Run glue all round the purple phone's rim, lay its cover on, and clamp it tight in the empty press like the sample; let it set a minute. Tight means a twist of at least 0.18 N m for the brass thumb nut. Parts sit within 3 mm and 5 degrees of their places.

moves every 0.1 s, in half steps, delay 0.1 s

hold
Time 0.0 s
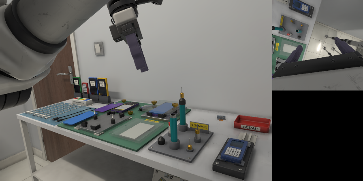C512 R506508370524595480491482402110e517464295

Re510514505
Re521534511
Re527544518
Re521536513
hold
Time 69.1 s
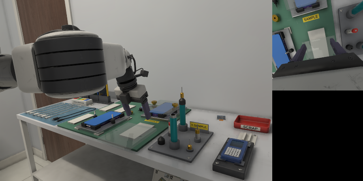C512 R499558427520595526580500440081e478499321

R452482439e450488439
R465488456e461492455
R480494473
R489498487
R494498494
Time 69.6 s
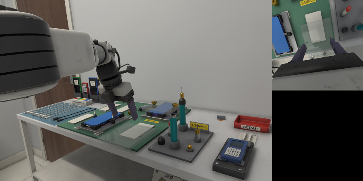C512 R488553413520595526580500440081e467495308

hold
hold
hold
B497501500
B488502500
B474504500
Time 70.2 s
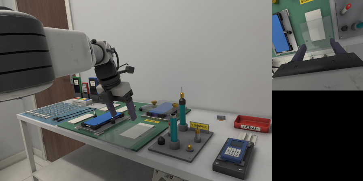C512 R487553412519595525580500440081e466495307

B461506500
B450508500
B443509500
B439510500
B438510500
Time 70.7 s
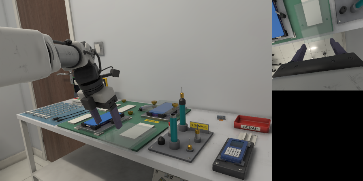C512 R474553395519595525580500440081e453495289

B440510501
B446509501
B455507500
B466505500
B479503500
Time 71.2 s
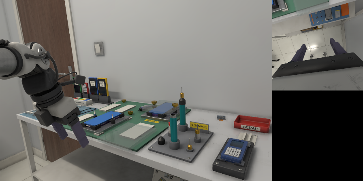C512 R456552370520595526580500440081e435495265

R502502502500500500500
hold
hold
hold
hold
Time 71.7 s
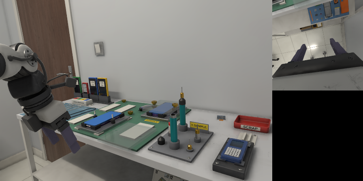C512 R453553366519595526580500440081e431495261

hold
hold
B499499500
B492493500
B481484500
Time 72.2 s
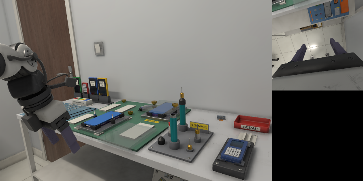C512 R453553366520595526580500440081e431495260

B471475500
B466471500
B467472500
B474479500
B487489499
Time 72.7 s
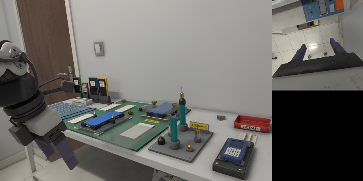C512 R457553348519595526580500440081e436495242

hold
hold
hold
hold
hold
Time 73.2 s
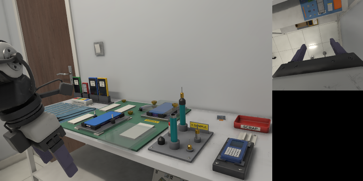C512 R458553344520595526580500440081e437495238

hold
hold
R502500500
R506500502502504498500
R514502505504510496500
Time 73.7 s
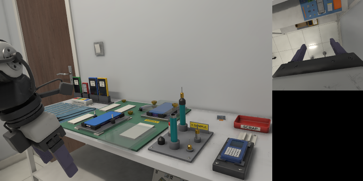C512 R458553344520595526580500440081e437495238

R522504505506516494500
R530504508509520493500
R537504512512524493500e504506504
R545504515515530491500e506506502
R551504515519534487500e506514504
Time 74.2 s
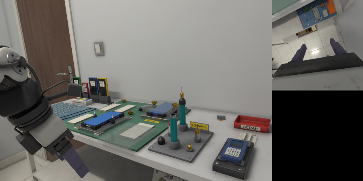C512 R466554346530591529568501426081e437497238

R555502518523538487500e506516502
R559500518527540488500e507518509
R561498520531540486500e507520509
R561496522535540484500e508524507
R558494526541538485500
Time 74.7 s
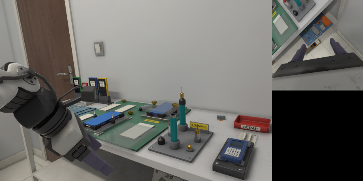C512 R481554351552578535539515409081e439501240

R554492528545536487500
R550488527547534489500e509506513
R546486529549530489500e513474513
R538486533551524489500e509500509
R528490536555518492500e505530510
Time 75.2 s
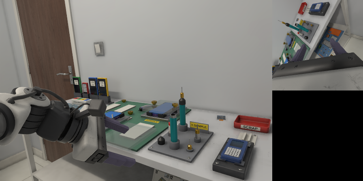C512 R495551359571555545514551415081e441507243

R522486535555514494500e505526510
R512486537554508498500e503526508
R504488538552504499500e505526512
R498492538548500501500e505524512
R490496537546494503500e503526512
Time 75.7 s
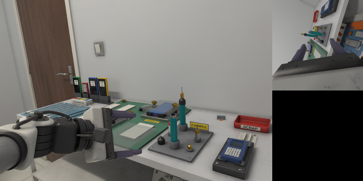C512 R499548369577528558509585448081e443515246

R484498537542492505500e503524510
R478500535538490506500e503520510
R474502534534488506500e503518510
R474504530530486506500e501518508
R474506526526486508500e502514506
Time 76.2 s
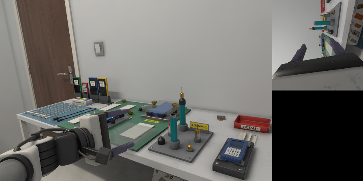C512 R493548379570509571507598481081e444520249

R474506522521486509500e502510506
R477506521518488507500e502510506
R481506517514490505500e502510506
R483506513510492505500e500510504
R490504507506494504500e500504502
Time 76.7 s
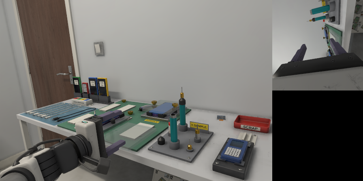C512 R487550384561500579502600498081e444524251

R496502504
hold
R500500500
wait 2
R500512500500500500460
R500528502500500500460
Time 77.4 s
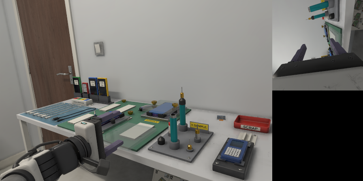C512 R486551385560500580500600500081e444524251

R502546504500500500460
R502558506
R502564506500500500460
R502562506500500500460e489544513
R502544504500500500472
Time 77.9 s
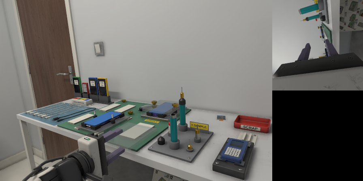C512 R486561386560500580500600500051e442535253

R502528502
R500516500
R500508500
hold
hold
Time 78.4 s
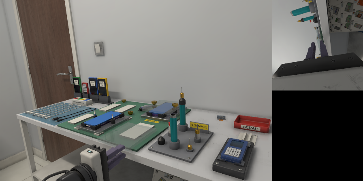C512 R486570386560500580500600500016e440540255

hold
R506500504
R509502511
R511502515
R511500517
R513500517
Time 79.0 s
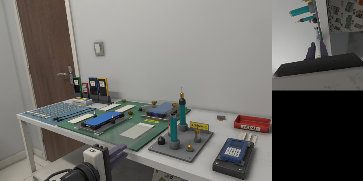C512 R488571388560500580500600500016e441540256

R513500517
R513500515
R511500513
R505500508
hold
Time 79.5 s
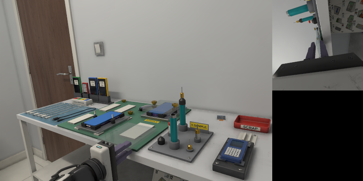C512 R491571393560500580500600500016e444541261

hold
hold
R500500500500500500484
hold
hold
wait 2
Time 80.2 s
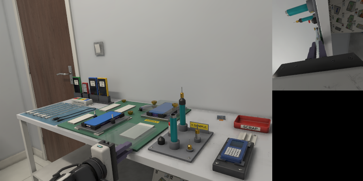C512 R491571393560500580500600500010e444541261

hold
hold
hold
R500482500
R500466498
R500456500
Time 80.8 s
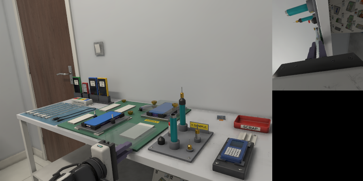C512 R491570393560501580500600499010e444540261

R500454500e510472497
R500460500504500500500e510472497
R500468500e506482496
R500478500e502492498
R500488500e500498498
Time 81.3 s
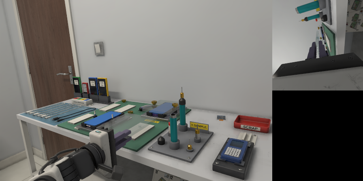C512 R492560393560500580500600500010e447532260

R500494500e498504500
Re498506502
hold
hold
R489486515
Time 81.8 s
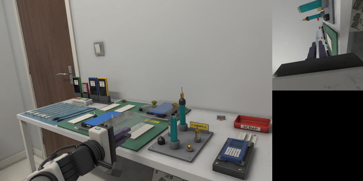C512 R492558393560500580500600500010e448531260

R476476533
R460480554
R452492567
R447500575
R447500575e519520577
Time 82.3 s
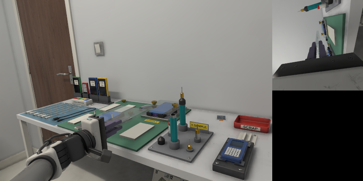C512 R483555405560500580500600500010e452531269

R447500575
R447498575
R447500575
R449500571
R458504553e500516564
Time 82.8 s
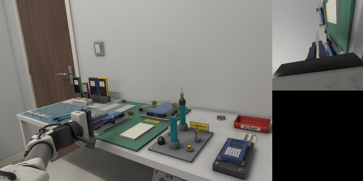C512 R469555425560500580500600500010e455537290

R472506536
R487506519
R493502510
hold
hold
